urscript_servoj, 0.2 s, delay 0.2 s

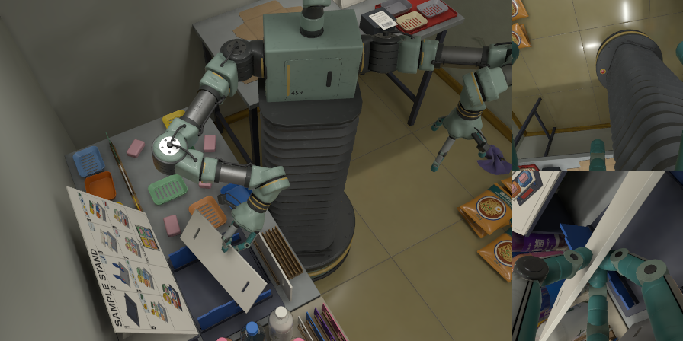R joints 86 34 -101 116 104 -143 6, 530 -262 213, 44 -55 -71, -46 55 -70, 2, tips 0 -14 146, 6 3 146, -5 3 146. L joints 113 73 -86 124 -121 137 -41, 344 360 378, 0 0 -100, 72 -70 -1, 142, tips 0 82 147, 71 -41 147, -71 -41 147. Torso joints 452. Base. Camera 1125 -155 1419, -58 -2 -82, 3 100 -4
servoj([1.4997, 0.6017, -1.7656, 2.0184, 1.8191, -2.4894, 0.1070]) # right
rq_move(252) # right
set_thumb([0.000, -0.014, 0.146]) # right
set_index([0.006, 0.003, 0.146]) # right
set_middle([-0.005, 0.003, 0.146]) # right
servoj([1.9740, 1.2680, -1.5021, 2.1651, -2.1155, 2.3968, -0.7211]) # left
rq_move(0) # left
set_thumb([0.000, 0.082, 0.147]) # left
set_index([0.071, -0.041, 0.147]) # left
set_middle([-0.071, -0.041, 0.147]) # left
set_torso([0.452])
set_base([0.000, 0.000, 0.0000])

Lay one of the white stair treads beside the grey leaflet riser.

servoj([1.5220, 0.3941, -2.1658, 1.7185, 1.8166, -2.5278, 0.4620]) # right
rq_move(255) # right
set_thumb([0.000, -0.001, 0.140]) # right
set_index([-0.009, -0.006, 0.136]) # right
set_middle([0.011, -0.006, 0.135]) # right
servoj([1.9758, 1.2675, -1.5005, 2.1659, -2.1144, 2.3992, -0.7206]) # left
set_base([0.000, 0.000, 0.0001])
